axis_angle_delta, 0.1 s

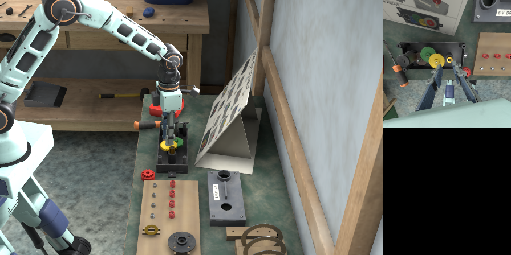R 457 254 106, -1 -1 -100, 48 -87 0, 30. Base. Camera 799 -1054 1051, -16 81 -56, 98 22 3

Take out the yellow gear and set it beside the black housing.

position: -0.5 3.2 -0.8; rotation: 0.46 0.03 0.89 1.1
base: 0.0 0.0 0.0
